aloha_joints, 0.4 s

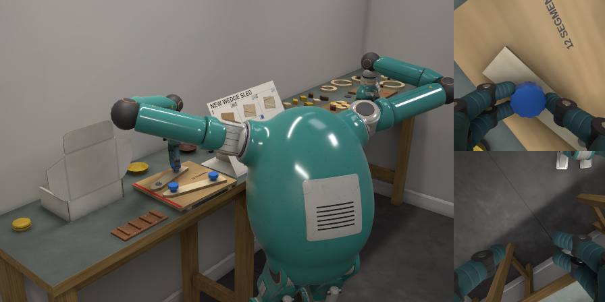R joints 137 118 -100 127 111 -98 -54, 318 -398 168, 0 0 -100, 0 100 0, 49, tips 0 -34 146, 12 32 147, -12 32 147. L joints 95 110 -78 132 -78 78 -139, 338 362 63, -1 0 -100, -100 5 1, 28, tips 0 23 145, 12 -22 146, -12 -22 146. Torso joints 437. Base. Camera -1369 654 865, 88 -25 -40, -28 -96 0
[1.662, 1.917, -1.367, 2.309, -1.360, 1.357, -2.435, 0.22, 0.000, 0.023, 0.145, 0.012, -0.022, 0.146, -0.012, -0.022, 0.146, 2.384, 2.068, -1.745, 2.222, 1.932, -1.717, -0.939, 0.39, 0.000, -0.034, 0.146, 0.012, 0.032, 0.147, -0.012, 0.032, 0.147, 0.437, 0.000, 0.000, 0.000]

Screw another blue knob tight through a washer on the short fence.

[1.637, 1.913, -1.342, 2.307, -1.365, 1.358, -2.888, 0.10, 0.000, 0.008, 0.140, 0.012, -0.010, 0.142, -0.012, -0.012, 0.143, 2.384, 2.068, -1.744, 2.221, 1.932, -1.718, -0.939, 0.39, 0.000, -0.033, 0.146, 0.012, 0.033, 0.147, -0.012, 0.033, 0.147, 0.437, 0.000, 0.000, 0.000]
